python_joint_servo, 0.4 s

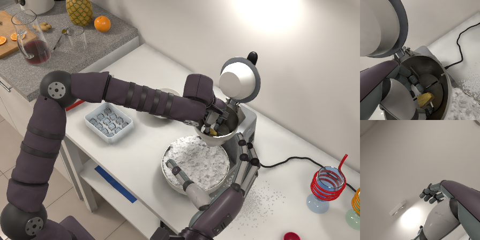R joints -9 -57 10 132 26 12 41, 336 -181 606, 59 81 1, 77 -57 29, 114, tips 15 -24 137, 21 109 141, 4 109 141, -13 110 136, -28 111 118. L joints 6 39 41 95 -71 60 69, 662 50 190, -17 -2 -98, -98 -11 17, 18, tips 15 -18 140, 15 -67 141, 6 -35 80, -9 -32 70, -22 -32 62. Torso joints 522. Camera 6 -438 1175, 47 46 -75, 68 -73 -1
right.servo_j([-0.158, -1.000, 0.182, 2.297, 0.450, 0.205, 0.718])
right.gripper.move(0.114)
right.move_thumb(0.015, -0.024, 0.137)
right.move_index(0.021, 0.109, 0.141)
right.move_middle(0.004, 0.109, 0.141)
right.move_ring(-0.013, 0.110, 0.136)
right.move_little(-0.028, 0.111, 0.118)
left.servo_j([0.104, 0.686, 0.717, 1.661, -1.239, 1.046, 1.208])
left.gripper.move(0.018)
left.move_thumb(0.015, -0.018, 0.140)
left.move_index(0.015, -0.067, 0.141)
left.move_middle(0.006, -0.035, 0.080)
left.move_ring(-0.009, -0.032, 0.070)
left.move_little(-0.022, -0.032, 0.062)
torso.move(0.522)

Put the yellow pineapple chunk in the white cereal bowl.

left.servo_j([0.104, 0.686, 0.717, 1.661, -1.240, 1.047, 1.208])
left.gripper.move(0.006)
left.move_thumb(0.015, -0.026, 0.140)
left.move_index(0.015, -0.058, 0.141)
left.move_ring(-0.009, -0.031, 0.070)
left.move_little(-0.022, -0.032, 0.063)
